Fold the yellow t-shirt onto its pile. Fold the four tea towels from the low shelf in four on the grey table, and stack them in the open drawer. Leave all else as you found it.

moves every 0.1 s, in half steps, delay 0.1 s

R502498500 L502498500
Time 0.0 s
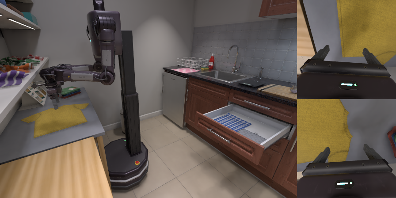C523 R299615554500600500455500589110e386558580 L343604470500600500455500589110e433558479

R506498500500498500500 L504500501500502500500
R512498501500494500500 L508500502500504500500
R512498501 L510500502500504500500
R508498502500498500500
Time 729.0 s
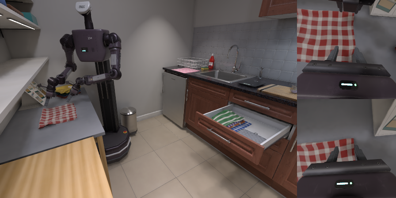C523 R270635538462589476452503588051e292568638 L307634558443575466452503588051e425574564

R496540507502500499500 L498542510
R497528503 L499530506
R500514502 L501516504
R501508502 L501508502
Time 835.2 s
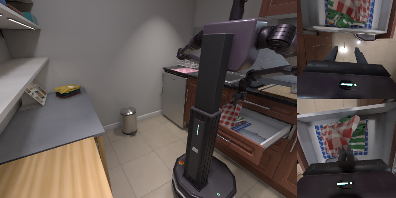C523 R686639531492598518589499546005e724544456 L656631582514595473411500454054e578536597

R484456483501500504500
R484456482
R483454479499500504500e513482491
R483452477501500504500e513480489
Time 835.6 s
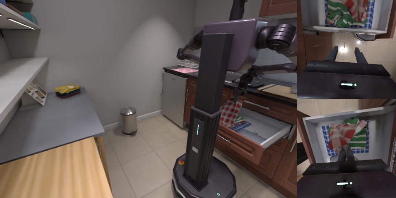C523 R682629528490598519589500546005e726542452 L656631582514595473411500454054e578536597

R486450476501500504500e514478485
R488452474501500504500e513474489
R490456473499500504500e514474487
R495462472499500504500e511480482
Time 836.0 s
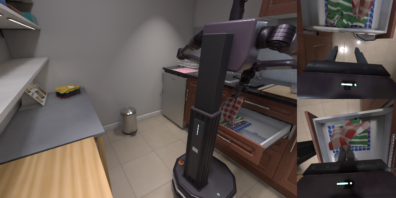C523 R679618523487597519589503546005e729536449 L656631582514595473411500454054e578536597

R501470473501500504500e510482476
R507478473e509484473
R514482470500500502500e506488468
R520484468
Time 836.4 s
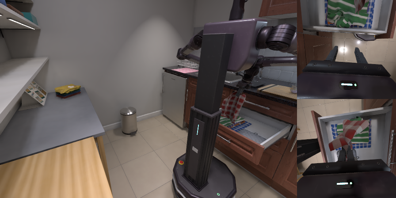C523 R679612517485597519589505546005e732532444 L656631582514595473411500454054e578536597

R526486463
R531486460
R533488459
R534490457
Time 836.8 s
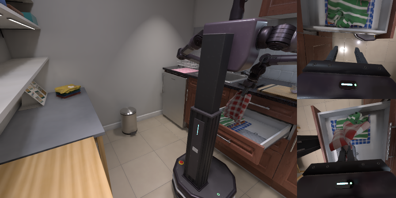C523 R685609510484597519589505546005e733529434 L656631582514595473411500454054e578536597

R534494457
R533496459
R531498460
R530500462498500500500
